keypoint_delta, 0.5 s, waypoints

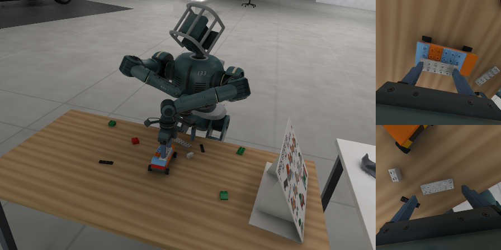R 34 771 1225, 0 100 0, -78 0 63, 110. L -42 735 1026, 0 100 0, 23 0 97, 73. Base. Camera 828, 4 50 86, 100 -7 0

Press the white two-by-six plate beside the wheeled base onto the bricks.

R500519496501499501501499501 L501503499
